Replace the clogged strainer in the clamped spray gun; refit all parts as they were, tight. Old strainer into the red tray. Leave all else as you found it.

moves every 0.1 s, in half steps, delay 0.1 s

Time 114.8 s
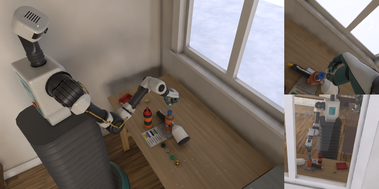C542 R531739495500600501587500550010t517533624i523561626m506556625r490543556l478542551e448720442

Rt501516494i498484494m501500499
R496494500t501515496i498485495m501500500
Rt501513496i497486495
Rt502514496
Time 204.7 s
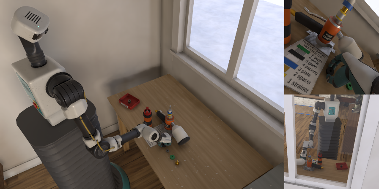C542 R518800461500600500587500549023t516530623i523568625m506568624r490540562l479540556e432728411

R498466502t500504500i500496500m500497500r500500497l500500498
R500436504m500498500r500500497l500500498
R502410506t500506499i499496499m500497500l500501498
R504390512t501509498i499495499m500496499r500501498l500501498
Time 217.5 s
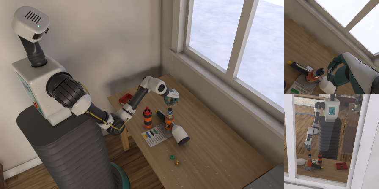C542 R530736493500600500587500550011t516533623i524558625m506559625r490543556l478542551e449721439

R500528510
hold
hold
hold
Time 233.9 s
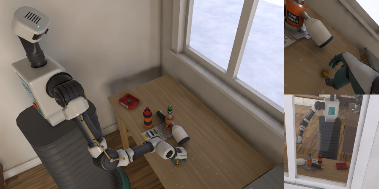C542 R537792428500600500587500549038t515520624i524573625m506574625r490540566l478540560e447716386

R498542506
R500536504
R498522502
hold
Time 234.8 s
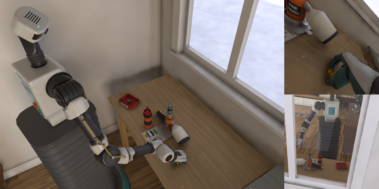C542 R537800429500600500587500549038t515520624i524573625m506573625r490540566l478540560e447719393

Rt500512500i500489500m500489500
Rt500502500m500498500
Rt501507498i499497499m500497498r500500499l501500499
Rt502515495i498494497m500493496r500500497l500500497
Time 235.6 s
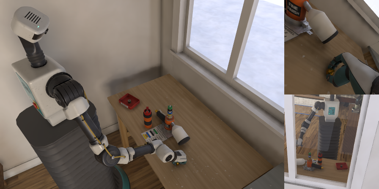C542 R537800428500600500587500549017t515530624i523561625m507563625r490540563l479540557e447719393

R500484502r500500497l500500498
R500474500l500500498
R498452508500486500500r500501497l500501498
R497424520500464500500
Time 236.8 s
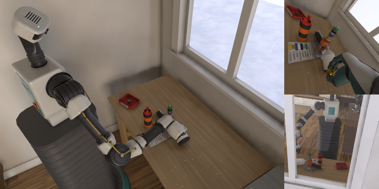C542 R535764450500600499527501596016t515530624i524560625m506563625r490543556l478541551e462707387

R490416594502432502500
R488420596500432502500
R488426598500434502500
R488430600500434500500
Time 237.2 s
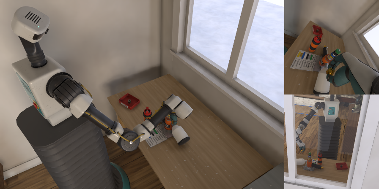C542 R533748469500600500481500598016t515530624i524560625m506563625r490543556l478541551e471707408

R488440602500436500500
R488456600498440500500
R489482582498448500500t501517495i498493498m499490496
R492512552500460500500t501519494i498492498m499489496
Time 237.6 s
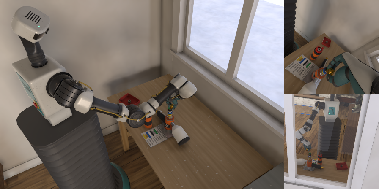C542 R532737489500600500441500580016t515530624i524560625m506563625r490543556l478541551e478698438

R493526522500474500500t501521493i498491497m499488495
R496518506
R496504500
Rt501514496i499495498m500491496
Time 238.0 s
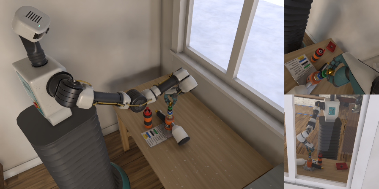C542 R531740496499600500425500567016t514530624i524560625m506563625r490543556l478541551e480689451

hold
hold
Rm500492497
hold
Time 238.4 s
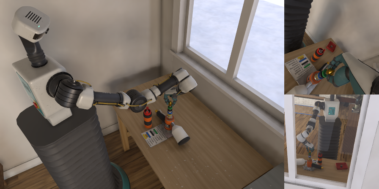C542 R531741496500600500426500567017t515530624i524561625m506563625r490543556l478541551e480690451

R496496498
hold
hold
hold
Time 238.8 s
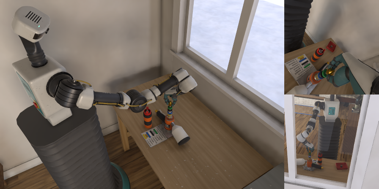C542 R531741496500600500426500567017t515530624i524561625m506563625r490543556l478541551e480690451

R494498498502500498500
R492500494506500498500
R492504492506500498500
R494506494
R496508498
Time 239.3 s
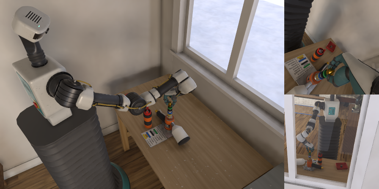C542 R530741495500600502426499567017t515530624i524561625m506563625r490543556l478541551e479693448

R496508500
R496496500t500516495i499493498m500490496
Rt500518495
hold
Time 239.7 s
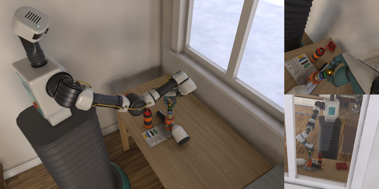C542 R530742495501600503426499567017t515530624i524561625m506563625r490543556l478541551e479693448

hold
hold
hold
Rt500514496i499495499m499491497
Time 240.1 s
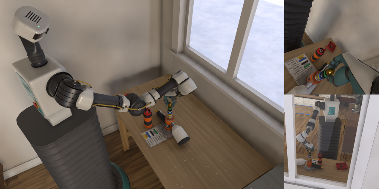C542 R530742495501600503426499567017t514530624i524561625m506563625r490543556l478541551e479693448

R498494500
R498494502m500491496
R500494504500500502500
R500494504498500502500
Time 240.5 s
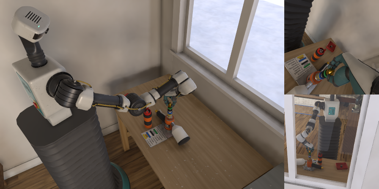C542 R530742495501600503426499567017t514530624i524561625m506563626r490543556l478541551e479693448

R498498502498500502500
R496506500
R496508500
R496506500
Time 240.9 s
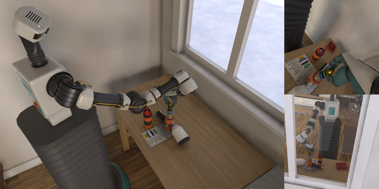C542 R531743495499600502426498567017t514530624i524561625m507563625r490543556l478541551e480691449

R496496500
Rt500516495i499493498m499490496
hold
Ri499494498
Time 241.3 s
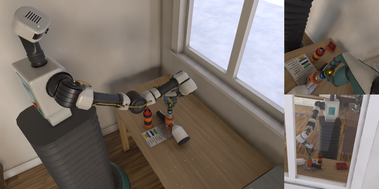C542 R531743495499600502426498567017t514530624i524561625m506563625r490543556l478541551e479691450

hold
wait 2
R498498502500504500500t500514495i499495498m500491496
R498500502500510500500
R498500502500526500500t500516495m500490496
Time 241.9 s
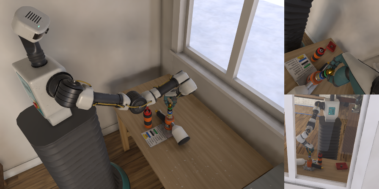C542 R531743495499600502426498567017t514530624i524561625m506563625r490543556l478541551e479691449

R498500500500544498500t501518495i499494498
R498500500500568498500t501520494i499493498m499489495
R496500500500586500500t501521494i499492498m499488495
R496500500500602500500
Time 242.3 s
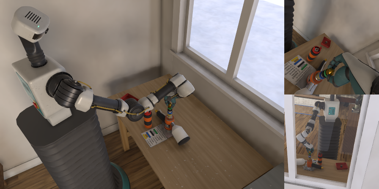C542 R531744495500600501447499585017t514530624i524560625m507563625r490543556l478541551e475700442

R496500502500610500500
R496500502500616500500
R496500502502616500500
R496500502500616498500
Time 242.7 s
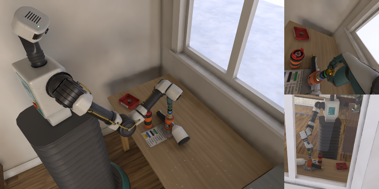C542 R530744495501600501517499599016t514530624i525560625m507563625r490543556l478541551e463714431

R498500500500616498500t503521493
R498500500500616500500
R498500500500618500500
R496500500498618500500
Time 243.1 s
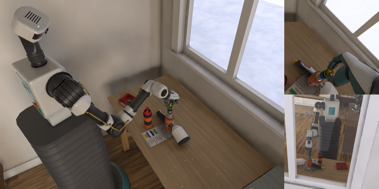C542 R530744496501600501582498558016t513530624i525560625m507563625r490543556l478541551e448721439

R496500500496616500500
R496500500496614500500
R496500500498616500500
R496500500498618498500t504520493m499487494
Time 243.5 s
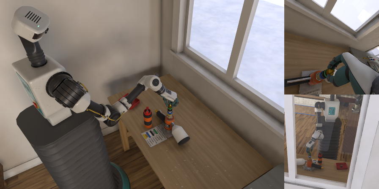C542 R531744496501600500599499483016t514530624i525560625m507563625r490543556l478541551e443717455

R496500500498616500500
R496500500498608500500
R496500500500598500500
R496500500500586500500
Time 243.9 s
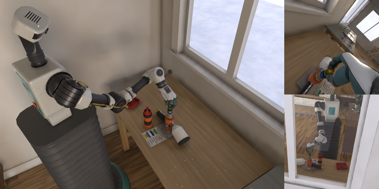C542 R531744496501600499559498419016t515531624i525560625m507563625r490543556l478541551e452704468

R496500500500570502500
R496500500500552502500
R496498500500530502500
hold
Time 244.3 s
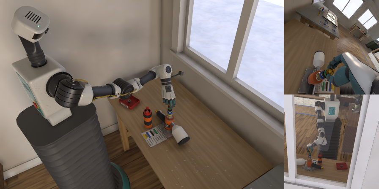C542 R531744496500600498514498401016t515531624i525560625m507563625r490543556l478541551e463688475

R494500500500502500500
hold
hold
hold
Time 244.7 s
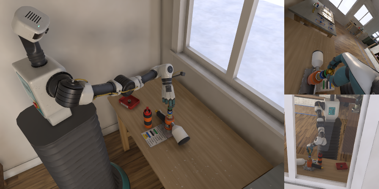C542 R531744496500600498508498400016t515531624i525560625m507563625r490543556l478541551e464685476

R496500500502496500500t502510497i499496498m499493497
R496500500504492500500t499500500i500499500m500499500
R496500500504476500500t500498500i500502500m500502500
R496500500502458500500t500496500i500504500m500504500
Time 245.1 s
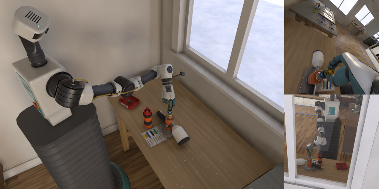C542 R531744496500600499511499401018t515530624i525561625m507564625r490543556l478541551e463687475

R494498500500432500500t500491500i500512500m500509500r500499502l500499502
R496496500500412498500i499512500m500508500r500496503l500499504
R494496498500398498500t500496500i499506500m500504500r500499505l500499503
R496496498500390500500r500499503l501499505
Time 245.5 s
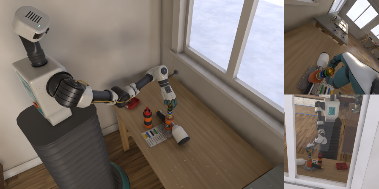C542 R531744496500600500551501414035t515522624i525572626m507572625r490541558l478540553e454702469

R496496498498382500500r500501505l501499504
R498496500500380498500l501499504
R498496500500380498500r500501503l500500502
R498496500500380498500r500500502
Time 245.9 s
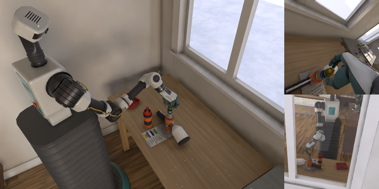C542 R531744496499600500597501474037t515521624i524573625m507573625r490541563l479539558e444716457

R498494500500382500500
R498496500500380500500r500499501
R498496500500380500500r500499501
R496496500502380502500
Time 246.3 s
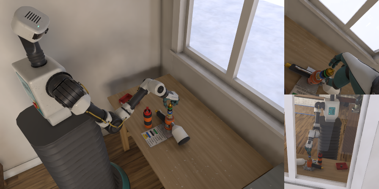C542 R531744495500600499585500553037t515521624i524573625m507573625r490541565l478539559e448721441

R496494500502380502500
R498494500500380502500
R498496500500384502500
R498494502500384502500
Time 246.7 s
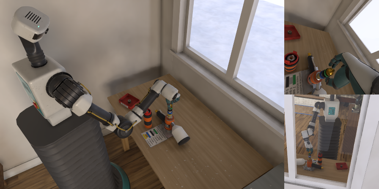C542 R531744495501600499519501598037t515521624i524573625m507573625r490540566l478539559e463714431

R498494500502394502500
R498492500502408502500
R496494500500422502500
R496494500500430500500
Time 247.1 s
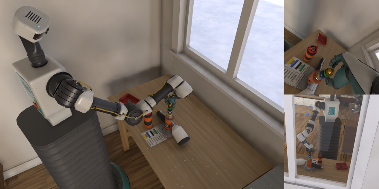C542 R531744496500600500449500586037t515521624i524573625m507573625r490540566l478539559e475700442

R496494500500442500500
R496494498500458498500
R494494500500478498500
R494496498
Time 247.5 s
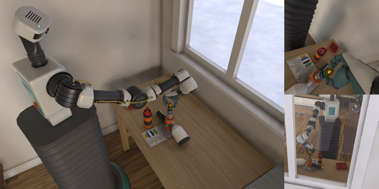C542 R531744496500600500419500559036t515521624i524573625m507573625r490540566l478539559e481685454

hold
R494498498498500500500
hold
hold
